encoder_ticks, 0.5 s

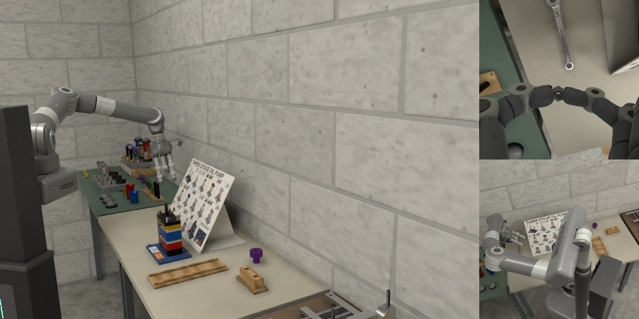R joints -27 72 -70 84 41 78 85, 684 -173 168, 1 -16 -99, -90 -43 6, 8, tips 0 -18 157, 30 109 170, 0 14 159, -30 103 173. Torso joints 867. Base. Camera -1094 -1045 645, 94 27 -21, 27 -96 -3
1737,2863,1253,2999,2511,2932,3015,8,0,-18,157,30,109,170,0,14,159,-30,103,173,867,0,0,2048

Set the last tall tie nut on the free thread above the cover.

1709,2729,1259,3251,2539,2796,2728,0,0,-14,155,30,109,170,0,6,155,-30,108,170,868,0,0,2048
